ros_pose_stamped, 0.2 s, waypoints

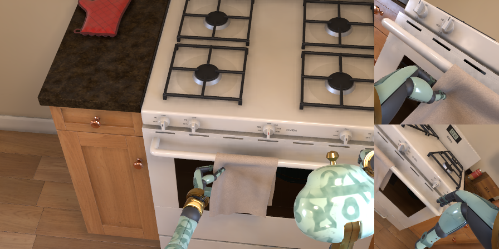R 444 -97 939, 0 0 -100, 100 0 0, 81, tips 13 -10 103, 18 89 104, 3 90 105. L 575 287 749, 67 -72 -16, -73 -68 0, 0, tips 14 -32 105, 18 -41 105, 3 -38 105. Camera -563 149 2215, 66 13 -74, 14 -99 -5
right_pose: {position: {x: 0.4438, y: -0.0971, z: 0.9391}, orientation: {x: 0.707, y: 0.707, z: -0.001, w: 0.000}}
right_gripper: {position: 0.0806}
right_thumb: {thumb_x: 0.0126, thumb_y: -0.0103, thumb_z: 0.1033}
right_index: {index_x: 0.0178, index_y: 0.0890, index_z: 0.1043}
right_middle: {middle_x: 0.0034, middle_y: 0.0896, middle_z: 0.1053}
left_pose: {position: {x: 0.5754, y: 0.2867, z: 0.7491}, orientation: {x: 0.698, y: -0.304, z: 0.595, w: 0.258}}
left_gripper: {position: 0.0000}
left_thumb: {thumb_x: 0.0135, thumb_y: -0.0323, thumb_z: 0.1054}
left_index: {index_x: 0.0182, index_y: -0.0414, index_z: 0.1053}
left_middle: {middle_x: 0.0034, middle_y: -0.0380, middle_z: 0.1052}

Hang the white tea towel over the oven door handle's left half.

right_pose: {position: {x: 0.4442, y: -0.0969, z: 0.9390}, orientation: {x: 0.707, y: 0.707, z: -0.001, w: 0.000}}
left_pose: {position: {x: 0.5759, y: 0.3330, z: 0.7482}, orientation: {x: 0.715, y: -0.279, z: 0.598, w: 0.231}}
left_gripper: {position: 0.0004}
left_thumb: {thumb_x: 0.0181, thumb_y: -0.0699, thumb_z: 0.0836}
left_index: {index_x: 0.0143, index_y: -0.0160, index_z: 0.0908}
left_middle: {middle_x: 0.0048, middle_y: -0.0267, middle_z: 0.0979}
